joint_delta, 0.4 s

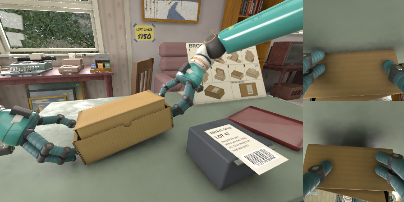R joints 89 64 -86 75 -37 59 -8, 542 -165 81, -11 69 -71, -97 -23 -8, 65, tips 0 -41 146, 12 40 147, -12 41 146. L joints 59 60 -58 91 -58 39 13, 511 101 28, 12 -81 -57, 99 8 10, 87, tips 0 53 145, 12 -51 147, -12 -51 146. Torso joints 437. Base. Camera 193 -24 250, 89 -24 -39, -26 -97 0

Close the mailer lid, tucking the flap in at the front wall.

R557515491542507505555501t500498500i500500500m500499500 L505492496498499503501498t500498500i500500500m500501500
